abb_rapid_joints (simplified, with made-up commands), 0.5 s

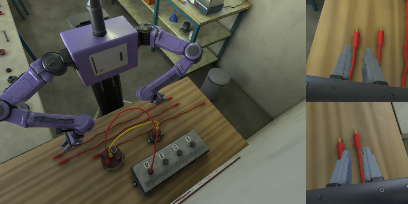R joints 54 74 94 133 -25 155 85, 331 -393 64, 0 -71 -70, -100 0 0, 24. L joints 96 33 54 126 27 134 135, 326 242 62, 1 71 -71, 100 -1 0, 24. Torso joints 757. Base. Camera 775 -194 988, -42 33 -85, 53 85 7
T_ROB_R: MoveAbsJ [54.2,74.0,94.2,132.9,-25.4,154.5,84.6], v10, fine, tool0;
T_ROB_R: g_MoveTo 24.0;
T_ROB_L: MoveAbsJ [95.6,33.1,53.9,126.4,27.1,134.1,135.4], v10, fine, tool0;
T_ROB_L: g_MoveTo 24.2;
Set_torso [757.4];
Set_base [0.0,0.0,0.0];

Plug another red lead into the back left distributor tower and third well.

T_ROB_R: MoveAbsJ [48.5,77.4,98.0,131.1,-19.5,143.6,90.6], v50, fine, tool0;
T_ROB_L: MoveAbsJ [95.1,37.6,51.4,127.0,25.2,131.2,135.0], v50, fine, tool0;
Set_base [-0.1,0.0,0.0];
